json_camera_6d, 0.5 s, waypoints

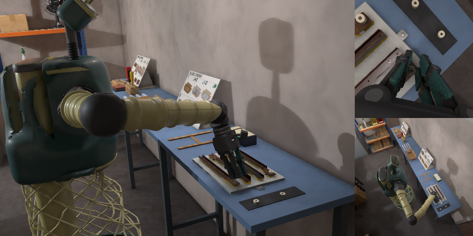R 214 194 1243, 35 94 5, -62 27 -74, 18. Base. Camera 619, -7 -96 -28
{"arm": {"position": [0.214, 0.194, 1.243], "rotation": [0.704, -0.225, -0.673, -0.619, 0.269, -0.738], "gripper": 0.018}, "base": [0.000, 0.000, 0.000]}

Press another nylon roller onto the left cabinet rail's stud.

{"arm": {"position": [0.214, 0.202, 1.245], "rotation": [0.705, -0.225, -0.673, -0.619, 0.268, -0.738], "gripper": 0.000}, "base": [0.000, 0.000, 0.001]}
